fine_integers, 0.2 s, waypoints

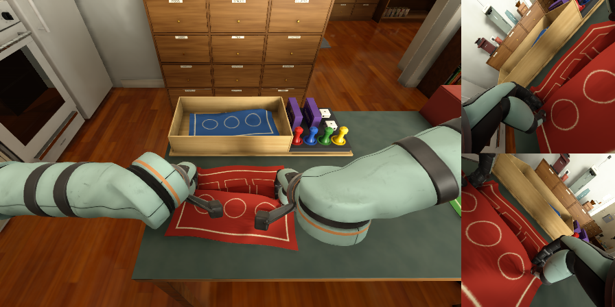R 484 -103 12, 2 0 -100, 100 0 2, 0, tips 11 37 102, 18 45 104, 3 52 105. L 501 86 10, 2 0 -100, -100 0 -2, 3, tips 15 -39 98, 17 -52 103, 3 -57 103. Base. Head 0 28. Camera 264 1 403, 67 0 -75, 0 -100 0
48355,-10299,1187,22104,22181,229,0,1072,3745,10180,1757,4541,10383,278,5174,10471,50092,8550,1027,-22093,22137,-190,288,1494,-3894,9841,1729,-5170,10294,349,-5714,10304,0,0,0,19,4878

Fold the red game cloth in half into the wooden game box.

48324,-10437,743,22164,22175,184,0,1617,6113,8854,1623,2993,9554,375,3995,10027,50062,8527,783,-22113,22152,-140,3023,1285,-1656,10455,1730,-6271,10497,348,-6345,10512,-5,-5,1,21,4879
